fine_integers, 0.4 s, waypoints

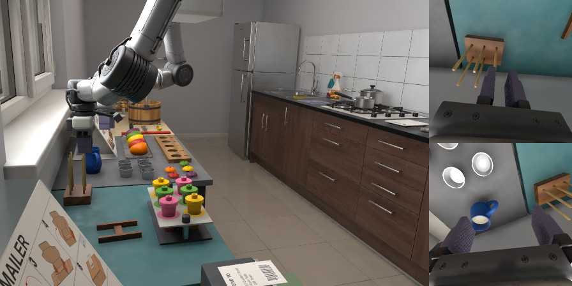R 245 -183 985, 1 15 -99, 18 97 15, 94. L 315 59 964, 0 0 -100, 9 100 0, 19. Base. Camera 265 1199 1262, -30 -92 -24, -95 30 4
24492,-18308,98476,2799,31190,2382,9400,31502,5928,96434,-1473,-31363,-28,1869,0,0,0

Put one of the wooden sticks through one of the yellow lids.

24444,-18261,98458,2800,31197,2403,9400,32620,4911,95834,-1487,-31373,-13,1868,8,6,-3
